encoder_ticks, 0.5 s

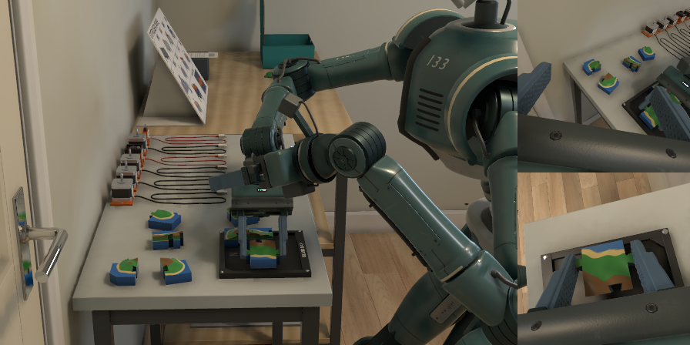R joints 73 26 -94 101 -95 42 -19, 411 73 39, 1 66 -75, 100 -1 0, 58. L joints 8 50 13 132 -102 65 -13, 448 237 246, 70 -60 -40, -68 -73 -10, 110. Torso joints 352. Base. Camera 477 1352 673, -4 -93 -35, -100 4 0
2876,2349,982,3202,970,2525,1828,58,2143,2618,2194,3548,885,2783,1901,110,352,0,0,2048

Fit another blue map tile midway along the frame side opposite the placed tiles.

2863,2343,975,3191,958,2515,1825,49,2143,2618,2194,3548,886,2783,1901,110,352,0,0,2048
